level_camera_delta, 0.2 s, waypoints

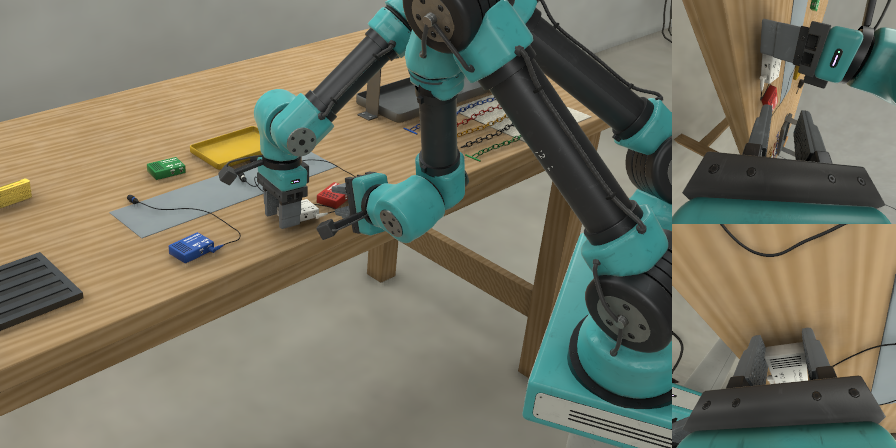R -68 820 1417, 1 100 -3, -53 3 85, 44. L 45 757 1367, -50 35 79, -19 -94 30, 30. Camera 840, 2 51 86, 100 -4 0

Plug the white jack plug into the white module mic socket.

R499494501491500495486 L494507506
